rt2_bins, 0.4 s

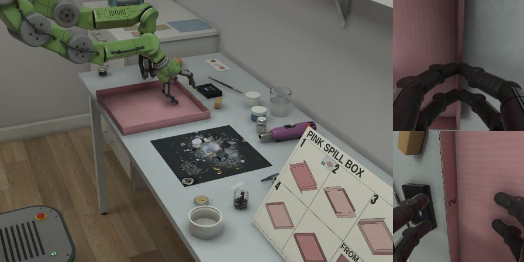R 730 -43 797, 56 -1 -83, -83 2 -56, 76, tips 19 -42 147, 18 50 147, -18 50 147, -18 -42 147. L 649 129 814, 0 0 -100, 2 100 0, 0, tips 18 5 146, 18 -6 147, -18 -4 146, -18 7 146. Base. Camera -48 -1785 1651, 38 79 -48, 90 -43 1

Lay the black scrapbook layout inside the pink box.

0 101 126 160 127 132 128 110 128 131 128 128 123 128 128 124 129 128 131 128 122 131 158 136 129 113 226 128 135 129 128 120 129 128 120 130 128 136 130 128 128 128
